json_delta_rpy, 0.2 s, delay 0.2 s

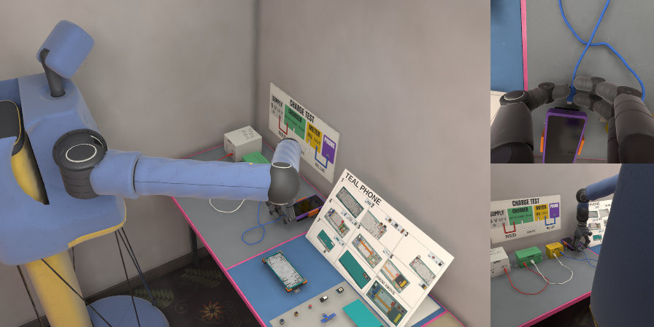R 778 -154 33, -3 2 -100, -23 97 3, 5, tips 0 -15 159, 15 11 160, -15 13 160. Camera 68 -1415 1447, 31 72 -62, 92 -40 0

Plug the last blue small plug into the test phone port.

{"arm": {"position": {"x": 4.4, "y": 0.2, "z": 0.3}, "rotation": {"roll": -0.1, "pitch": -0.3, "yaw": 0.5}, "grip": 0.00}}
